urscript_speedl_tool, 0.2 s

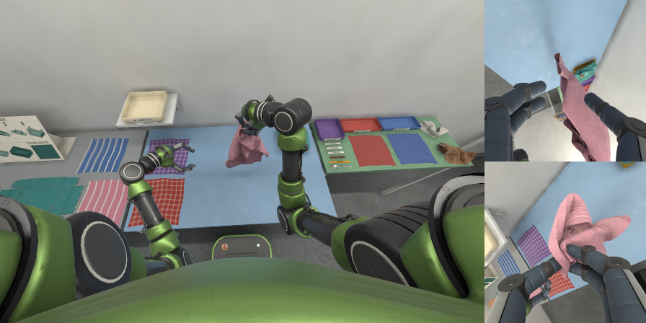R 14 491 411, -23 90 36, 80 39 -45, 0, tips 0 -7 142, 12 9 145, -12 8 145. L -229 662 375, 66 68 31, 5 -46 89, 49, tips 0 34 146, 12 -33 147, -12 -33 147. Base. Camera 1774, 0 88 48, 100 0 0

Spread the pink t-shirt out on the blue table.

speedl(in_tool([0.000, 0.000, 0.000, 0.00, 0.00, 0.00]), a=5) # right
rq_move(255) # right
set_thumb([0.000, 0.000, 0.000]) # right
set_index([0.000, 0.000, 0.000]) # right
set_middle([0.000, 0.000, 0.000]) # right
speedl(in_tool([0.000, 0.000, 0.000, 0.00, 0.00, 0.00]), a=5) # left
rq_move(155) # left
set_thumb([0.000, 0.000, 0.000]) # left
set_index([0.000, 0.000, 0.000]) # left
set_middle([0.000, 0.000, 0.000]) # left
set_base([0.000, 0.000, 0.00])
